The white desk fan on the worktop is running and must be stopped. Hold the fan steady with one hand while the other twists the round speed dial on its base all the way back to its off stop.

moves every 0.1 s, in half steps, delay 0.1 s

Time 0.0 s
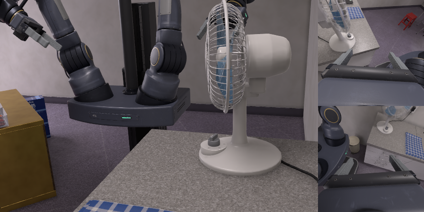C518 R415537529575563482497476403110e382482615 L541540538443561445427494568110e512482612

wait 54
R516506494500502500500 L502506493502500499500
R534516487501504502500 L504512483
R556528476501508502500 L508520472502500496500
R574536467500512503500 L510528463503500495500
R584540463501514502500 L512532456503500495500
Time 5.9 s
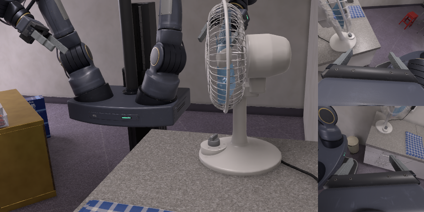C518 R424542525574564479494476403110e383482611 L542544534444563445427494568110e515481608

R590544461500516500500 L514534452503498495500
R591544459500516497500 L513536453
R590542461500518497500 L512534456500500497500
R590544458499522496500 L514534454499500496500
R590544458499522493497 L514532454
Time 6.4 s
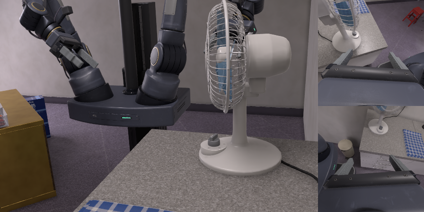C518 R446552515571564471481477404110e387482601 L545552522446565447427495568110e522480598

R589542459499524493500 L512532456
R593542458498526491489 L510534453497498500491
R590540458497526490500 L511532454496498501500
R586540459498528488492 L511530457496500501485
R567532467498524491500 L507524465496500501500
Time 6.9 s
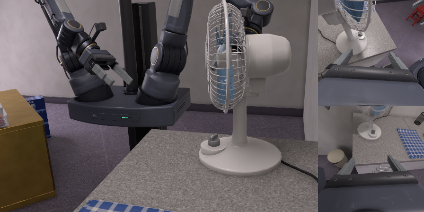C518 R473566503566558453456479413092e396487579 L549563508447565445426497568110e530481580

R546524480498516494500 L503516476
R535514483496514493500 L503510482497500503500
R536510480497514490500 L503512482497500503500
R548516473497518490492 L506518474497498503494
R571528466496526485500 L510524463494498502500
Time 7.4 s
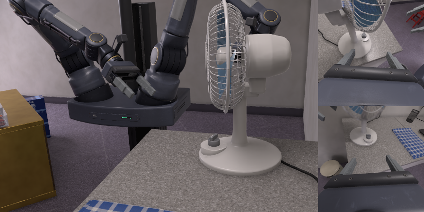C518 R485572497562554443443481420091e386503561 L550567501446563444427497568095e533483572

R583534462494532484493 L509526455491500505494
R581536460493534482500 L508528451491500508500
R578534463493534482492 L508528451491500508494
R575536465490534482500 L507526452490500506500
R572532468490534482492 L507524452488498507494
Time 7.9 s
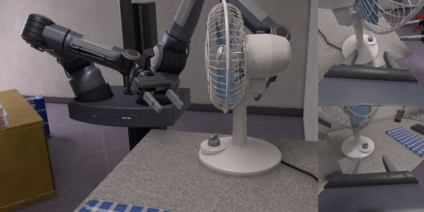C518 R508582485549542423419489442068e409531539 L554576487443555439427498568077e539491554

R571532469491534484500 L507524450486498509500
R562528471491530486495 L505520454488500510496
R553526476491526486500 L504516458489500509500
R540516482494520490500 L503512469490498506500
R525510489495514494500 L500506482493498504500
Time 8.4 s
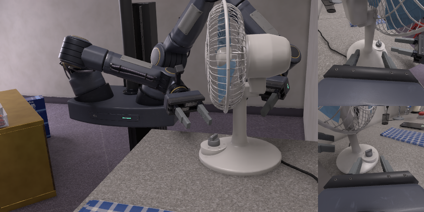C518 R523589477531531410406497466055e431545538 L556581475439544434426499568067e544499544

R515504496496508495500 L499502490497500503500
L499500496498500501500
L498498501
hold
hold
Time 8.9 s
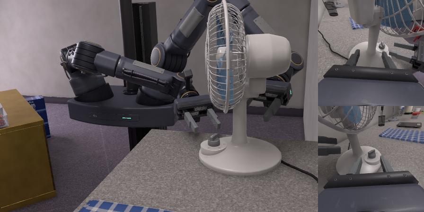C518 R527591476526528408404500473055e439548539 L556582472439541432426500567067e546502541

hold
hold
R498496504 L498496504
hold
hold
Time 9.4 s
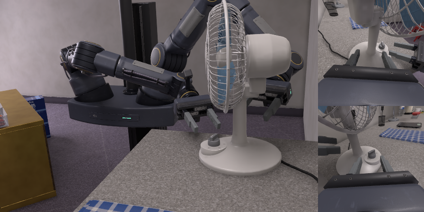C518 R527591476526528408404500473055e438548539 L556582472439541432426500567067e546502541

hold
hold
hold
hold
hold
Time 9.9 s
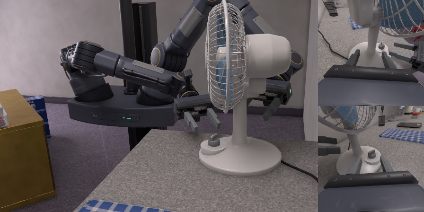C518 R527591476526528408404500473055e438548539 L556582472439541432426500567067e545502541

hold
hold
hold
hold
hold
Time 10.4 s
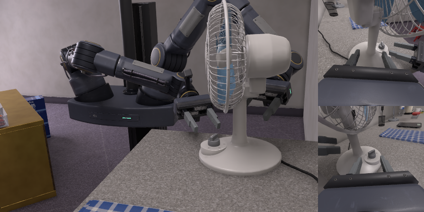C518 R527591476526528408404500473055e438548539 L556582472439541432426500567067e545502541

hold
hold
hold
hold
hold
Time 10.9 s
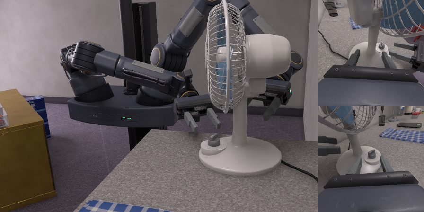C518 R527591476526528408404500473055e438548539 L556582472439541432426500567067e545502541

hold
hold
hold
hold
hold
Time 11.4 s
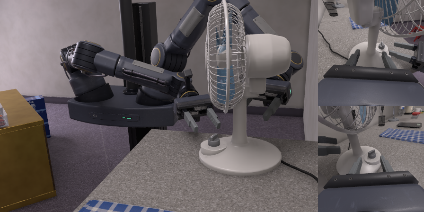C518 R527591476526528408404500473055e438548539 L556582472439541432426500567067e545502541

hold
hold
hold
hold
hold
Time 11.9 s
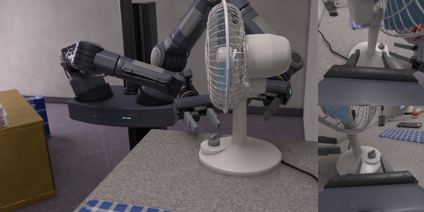C518 R527591476526528408404500473055e438548539 L556582472439541432426500567067e545502541

hold
hold
hold
hold
hold
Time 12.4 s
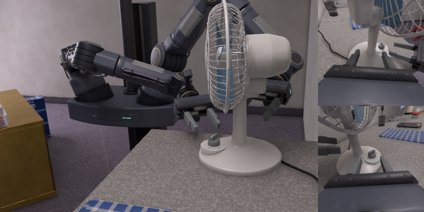C518 R527591476526528408404500473055e438548539 L556582472439541432426500567067e545502541

hold
hold
hold
R499498498500500500491 L489502496500500500492
R500500494 L480508488500500500489
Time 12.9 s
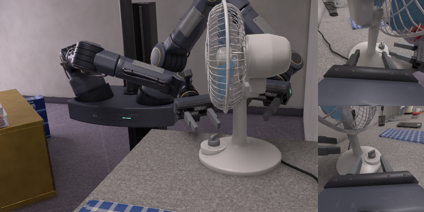C518 R527591476526528408404500473055e438548539 L556582472439541432426500567067e545502541

R501502489 L468514475
R503504485 L462518467500500500492
R503504482 L462518467
R503504479 L467518470
R503504479 L476512478499498498500
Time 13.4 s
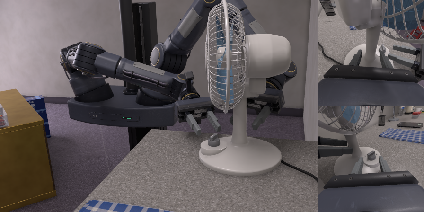C518 R528592472526528408404500473046e440550539 L548587465438541433426499567054e544503538

R504504481 L484506487499498498460
R506504482 L492502496500500500460
R506506482 L497500500500500500461
R503504482
R503502485
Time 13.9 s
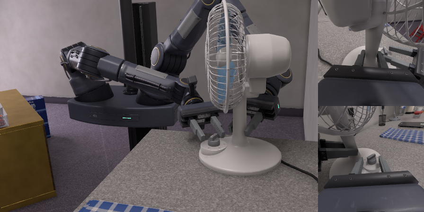C518 R530594466526528408404500473046e442553540 L545589461439541432425500566035e543504536

R502502490
R502500496500498500500
hold
hold
R498498501
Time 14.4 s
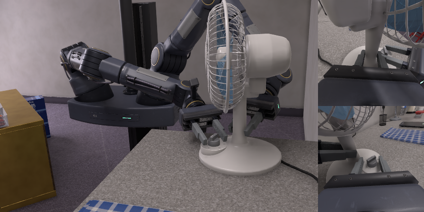C518 R531595463527528408404500472046e444554541 L545589461439541432425500566035e543504536

R498498501499500498460
R500498503500500500460
R498498504500500500460
hold
R497498503500500500464
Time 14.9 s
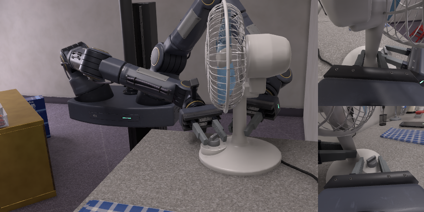C518 R530595463527528408404500472031e443554541 L545589461439541432425500566035e543504536

hold
hold
hold
hold
hold
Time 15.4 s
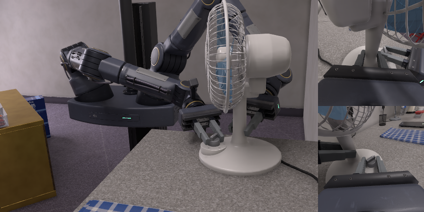C518 R530595463527528408404500472030e443554541 L545589461439541432425500566035e543504536

hold
hold
hold
hold
hold
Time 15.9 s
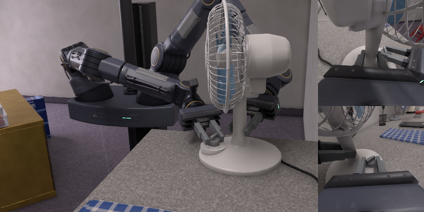C518 R530595463527528408404500472030e444554541 L545589461439541432425500566035e543504536

hold
R500498503498492501500
R503496503498482501500
R503496503500472500500
R503496503500466500500
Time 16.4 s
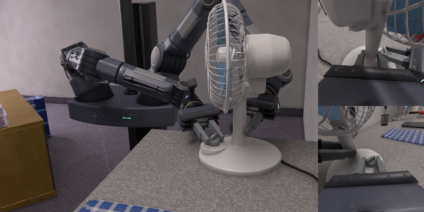C518 R530595463532528409406500467030e441554539 L545589461439541432425500566035e543504536

R503496503500464500500
R503496503499464498500
R503496503499466498500
R504496505500466500500
R504496505500466500500
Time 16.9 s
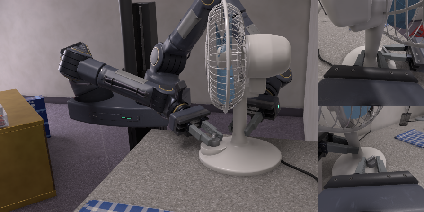C518 R531595463559528424421500439030e427553535 L545589461439541432425500566035e543505536

R504496505499466498500
R504496505499464498500
R504498505499466498500
R504498505500466500500
R504498505500466500500
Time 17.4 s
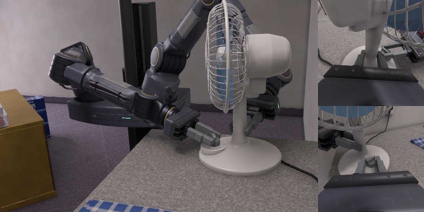C518 R531595464582528450448500415030e420557534 L545589461439541432425500566035e543505536

R504498505499466498500
R504498505499468498500
R504498505500474500500
R504498505500482500514
hold
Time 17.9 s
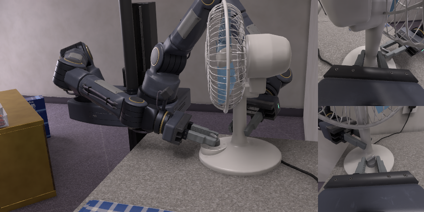C518 R532595464592528474473500404031e423561534 L545589461439541432425500566035e543504536

hold
hold
hold
hold
hold
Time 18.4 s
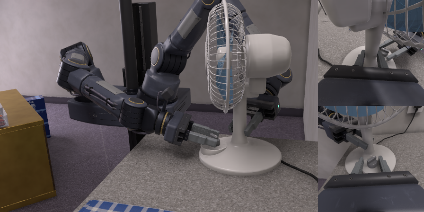C518 R532595464593528477476500403045e425561535 L545589461439541432425500566035e543504536

R497498500500508500500
R497498500500518500500
R498498501499526498500
R497498500499532498500
R497498500500534500500
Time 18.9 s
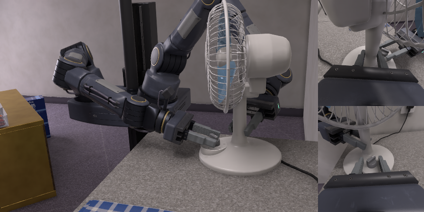C518 R532595464590528466465500406045e422560534 L545589461439541432425500566035e543504536

R497496500500536500500
R497498500500536500500
R497498503500534500500
R497498500500534500500e531480505
R497498500500536500500
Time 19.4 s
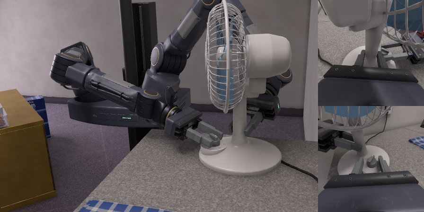C518 R532595463575528439437500422045e421556534 L545589461439541432425500566035e543504536

R497498500500536500500
R494498500500534500500
R496498501500534500500
R496498501500536500500
R496498501500536500500
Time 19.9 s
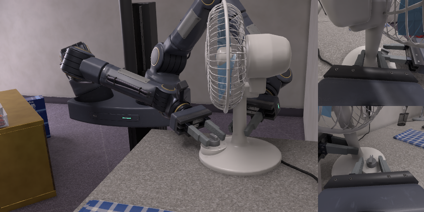C518 R531595463549528417414500449045e434552537 L545589461439541432425500566035e543504536

R496498501498534501500
R497498503498526501500
R497498503500518500500
R497498503500510500500
hold
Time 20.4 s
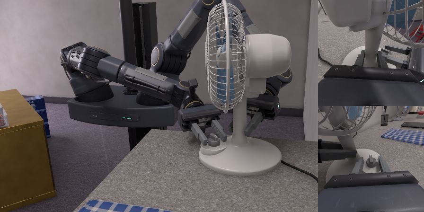C518 R530595463527528408404500472045e444554541 L545589461439541432425500566035e543504536

hold
R498496501499500498460
R498496501499500498460
R500498503500500500460
R500498503500500500464
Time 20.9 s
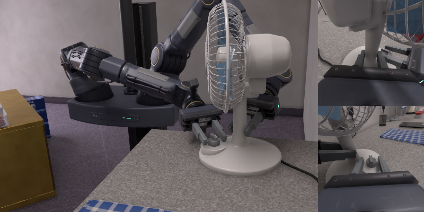C518 R530595462527527408404500472031e444554541 L545589461439541432425500566035e543504536

hold
hold
hold
hold
hold
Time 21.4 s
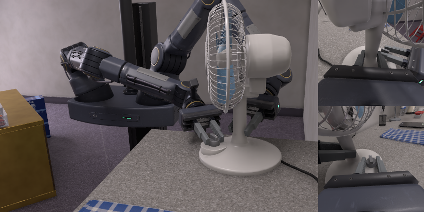C518 R530595462527527408404500472030e444554541 L545589461439541432425500566035e543504536

hold
hold
hold
hold
hold
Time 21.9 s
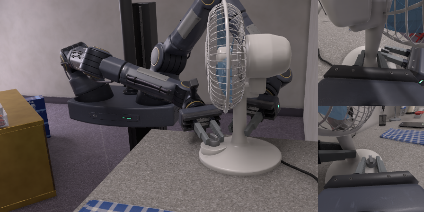C518 R530595462527527408404500472030e444554541 L545589461439541432425500566035e543504536

hold
R501498504500490500500
R501498504500480500500
R501498504500472500500
R504498505500466500500
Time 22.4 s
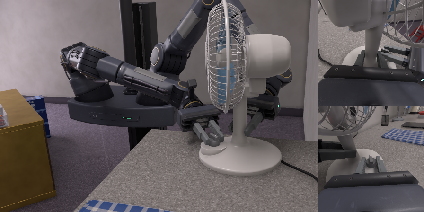C518 R531595463535527410407500463030e438552539 L545589461439541432425500566035e543504536

R504498505500462500500
R504498505500460500500
R502498506500464500500
R502498506500464500500
R502498506500464500500
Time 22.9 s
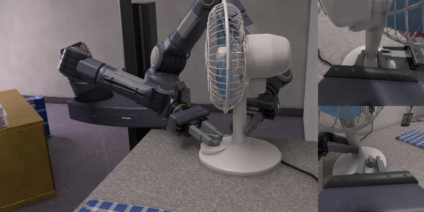C518 R531595463563527428425500434030e425553535 L545589461439541432425500566035e543505536

R502498506500462500500
R502498506500462500500
R502498506500464500500
R504498505500464500500
R504498505500462500500
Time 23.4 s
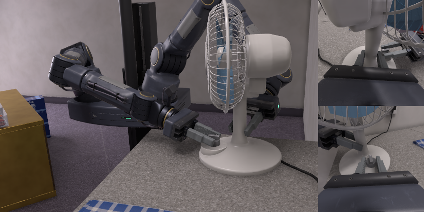C518 R532595464584527454452500412030e420559534 L545589461439541432425500566035e543505536

R504498505500462500500
R504498505500466500500
R504498505500474500500
R503498503500482500500
R501498504500488500500
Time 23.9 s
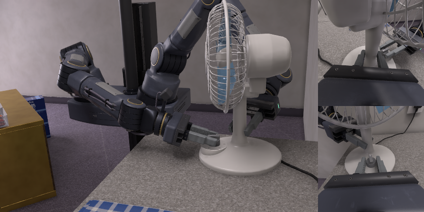C518 R532595464594528479478500402031e426563535 L545589461440541432425500566035e543504536

hold
hold
hold
hold
hold
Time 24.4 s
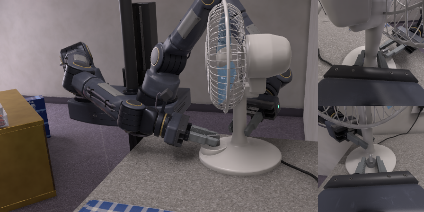C518 R532595464595528483482500402030e429564535 L545589461440541432425500566035e543504536

hold
hold
hold
hold
hold
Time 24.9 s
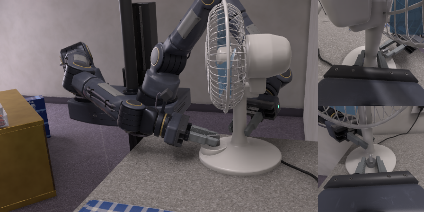C518 R532595464595528483482500402030e429564535 L545589461440541432425500566035e543504536

hold
hold
hold
hold
hold
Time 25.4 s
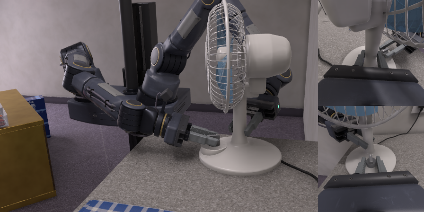C518 R532595464595528483482500402030e429564535 L545589461440541432425500566035e543504536

hold
hold
hold
hold
hold
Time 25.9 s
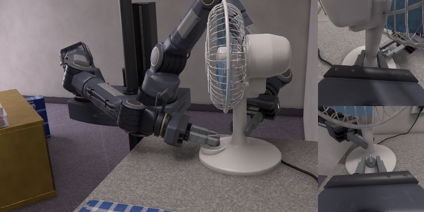C518 R532595464595528483482500402030e429564535 L545589461440541432425500566035e543504536

hold
R501498504500498500514 L496500501500502500512
hold
hold
hold
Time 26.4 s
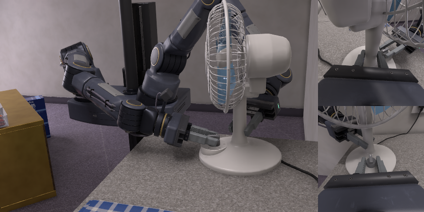C518 R532595464595528483483500402036e430564536 L545589461440541432425500566035e543505536

hold
L498496504
R495496504 L500496506
R485494504 L509490514
R474490506 L520484527500498500500
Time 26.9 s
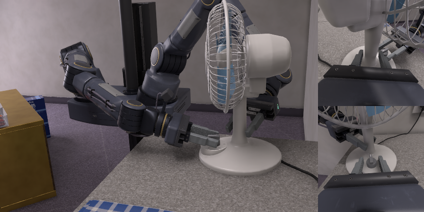C518 R532595464595528484483500401044e430564536 L544589461439541432426500567047e543505536

R458484512 L531472549
R443480516500502500500 L540464569502496499540
R435476519500504503500 L538460583503494497540
R434476524501506504540 L536458590506492498540
R434474527504510507540 L533458595507490496540
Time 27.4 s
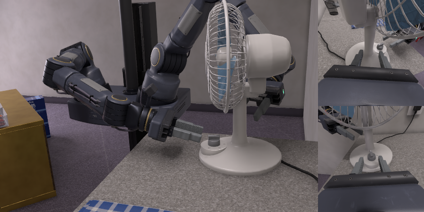C518 R519590467594529482481500402044e407555533 L554581478442543430423500564061e543496549

R437476527503514510540 L529462593506488495540
R438476526505518512540 L527462595508486494528
R443478525505520512540 L529462593510484494500
R450482521503518513540 L527464585510482494500
R459486516503516510533 L522472570508484494500
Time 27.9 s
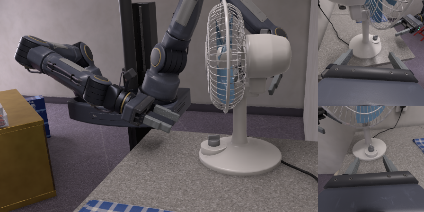C518 R504585473588538470467501405077e393539537 L561571500453550427416499554110e537487564

R472490513502512509500 L518480553506488495500
R481492508502508506500 L514486535506492498500
L507492518504496499500
R496498501
hold
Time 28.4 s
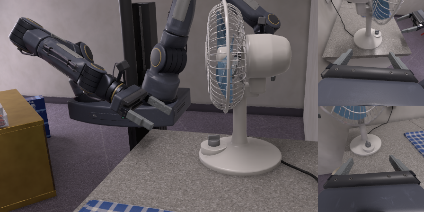C518 R497583475582544463458500409110e391528542 L566567513463556426411499545110e532482575

hold
hold
hold
hold
hold
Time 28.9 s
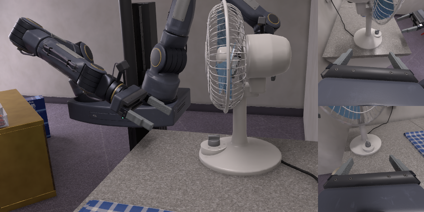C518 R497583475582544463459500409110e391528542 L566567513462556426411499545110e532482575

hold
hold
hold
hold
hold
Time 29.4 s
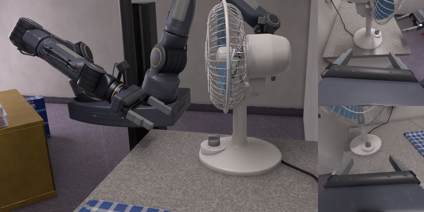C518 R497583475582544463459500409110e391528542 L566567513462556426411499545110e532482575

hold
hold
hold
hold
